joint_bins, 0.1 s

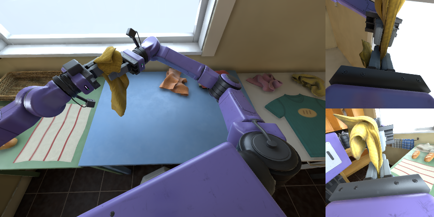R joints 70 34 118 83 132 85 -100, 489 5 1140, -40 91 0, 91 40 0, 9. L joints 94 58 91 124 103 -1 172, 496 -7 1189, 41 -91 7, 91 41 0, 8. Torso joints 731. Base. Head -24 57. Camera 114 -28 1433, 49 -22 -84, -41 -91 0

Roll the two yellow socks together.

128 128 128 128 128 128 128 12 128 128 128 128 128 128 128 14 128 128 128 128 128 128
